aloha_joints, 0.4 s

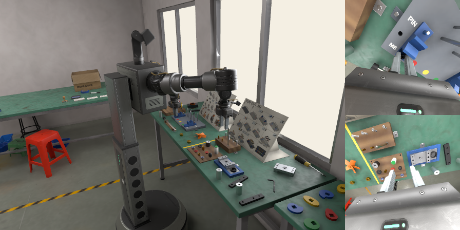R joints 116 70 -122 130 -79 1 -22, 364 -432 217, 0 0 -100, -17 -98 0, 41. L joints 85 40 -120 106 -58 -13 -10, 460 298 48, 2 -1 -100, 29 -96 1, 12. Torso joints 811. Base. Camera -528 -1410 810, 46 81 -36, 86 -51 -7
[1.492, 0.696, -2.098, 1.844, -1.008, -0.222, -0.174, 0.11, 2.020, 1.225, -2.135, 2.276, -1.370, 0.026, -0.384, 0.37, 0.811, 0.000, 0.000, 0.000]

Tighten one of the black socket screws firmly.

[1.541, 0.676, -2.180, 1.855, -0.949, -0.204, -0.855, 0.24, 2.023, 1.226, -2.134, 2.276, -1.372, 0.028, -0.385, 0.37, 0.810, 0.000, 0.000, 0.000]
